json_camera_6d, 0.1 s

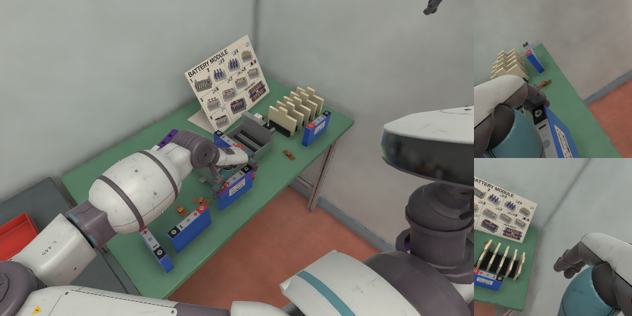R 580 -375 723, 2 66 75, -50 -65 58, 119, tips 21 -13 152, 30 130 154, 6 130 155. L -6 74 889, 3 66 75, -73 53 -44, 119, tips 22 25 145, 31 -139 148, 6 -138 150. Base. Camera 850, -2 -66 -75
{"right": {"position": [0.580, -0.375, 0.723], "rotation": [-0.868, 0.383, -0.316, -0.496, -0.646, 0.581], "gripper": 0.119, "thumb": [0.021, -0.013, 0.152], "index": [0.030, 0.130, 0.154], "middle": [0.006, 0.130, 0.155]}, "left": {"position": [-0.006, 0.074, 0.889], "rotation": [0.684, 0.536, -0.495, -0.729, 0.526, -0.438], "gripper": 0.119, "thumb": [0.022, 0.025, 0.145], "index": [0.031, -0.139, 0.148], "middle": [0.006, -0.138, 0.150]}, "base": [0.000, 0.000, 0.000]}

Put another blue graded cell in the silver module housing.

{"right": {"position": [0.581, -0.375, 0.723], "rotation": [-0.868, 0.382, -0.316, -0.496, -0.646, 0.580], "gripper": 0.119, "thumb": [0.021, -0.013, 0.152], "index": [0.030, 0.130, 0.154], "middle": [0.006, 0.130, 0.155]}, "left": {"position": [-0.005, 0.045, 0.864], "rotation": [0.712, 0.515, -0.478, -0.702, 0.547, -0.457], "gripper": 0.119, "thumb": [0.020, 0.003, 0.151], "index": [0.029, -0.121, 0.153], "middle": [0.006, -0.126, 0.152]}, "base": [0.000, 0.000, 0.000]}
